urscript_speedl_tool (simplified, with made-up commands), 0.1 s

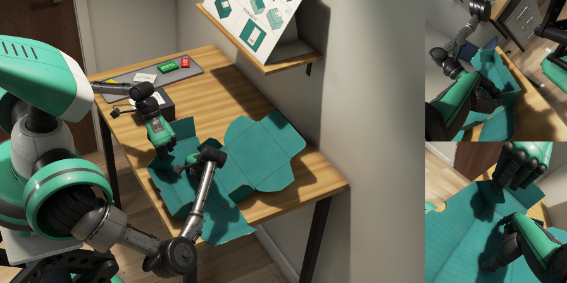R -34 1241 1206, 1 100 1, -43 -1 90, 68, tips 16 -10 123, 15 102 125, 6 44 74, -10 40 66, -21 39 59. L -138 1177 1251, 15 99 7, -42 0 91, 0, tips 17 -38 124, 23 -50 125, 8 -51 126, -10 -41 57, -21 -41 52. Base. Camera 1255, 1 66 75, 100 -2 0

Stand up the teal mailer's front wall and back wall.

right: speedl(in_tool([0.000, 0.000, 0.000, 0.00, 0.00, 0.00]), a=5)
right: rq_move(113)
right: set_thumb([0.000, 0.000, 0.000])
right: set_index([0.000, 0.000, 0.000])
right: set_middle([0.000, 0.000, 0.000])
right: set_ring([0.000, 0.000, 0.000])
right: set_little([0.000, 0.000, 0.000])
left: speedl(in_tool([-0.077, 0.004, 0.032, -0.02, 0.14, 0.00]), a=5)
left: rq_move(255)
left: set_thumb([0.000, 0.000, 0.000])
left: set_index([0.000, 0.000, 0.000])
left: set_middle([0.000, 0.000, 0.000])
left: set_ring([0.000, 0.000, 0.000])
left: set_little([0.000, 0.000, 0.000])
set_base([0.000, 0.000, 0.00])
